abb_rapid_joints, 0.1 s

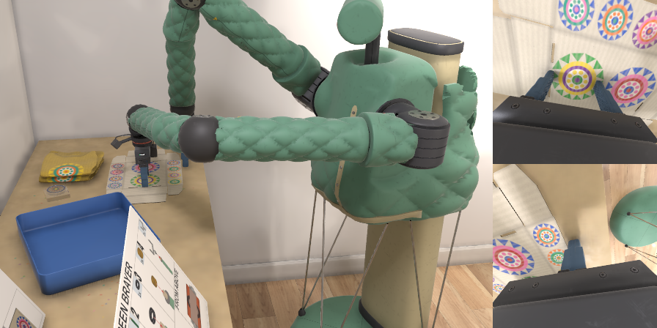R joints 133 -6 139 137 81 35 4, 452 -482 12, 1 4 -100, -93 37 1, 0. L joints 94 -15 -102 78 -83 78 -106, 613 -423 14, 0 0 -100, -30 -95 0, 77. Torso joints 506. Base. Camera 1042 1259 825, -39 -82 -41, -90 43 0
T_ROB_R: MoveAbsJ [132.7,-5.5,138.8,137.1,81.3,35.2,4.5], vmax, fine, tool0;
T_ROB_R: g_MoveTo 0.0;
T_ROB_L: MoveAbsJ [94.4,-14.9,-102.2,78.0,-83.3,77.9,-105.9], vmax, fine, tool0;
T_ROB_L: g_MoveTo 76.8;
Set_torso [506.4];
Set_base [0.0,0.0,0.0];

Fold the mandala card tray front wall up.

T_ROB_R: MoveAbsJ [132.4,-5.7,138.8,136.3,80.8,35.5,5.4], vmax, fine, tool0;
T_ROB_L: MoveAbsJ [94.1,-15.0,-102.5,77.7,-83.5,77.7,-106.0], vmax, fine, tool0;
T_ROB_L: g_MoveTo 77.0;
Set_torso [505.5];
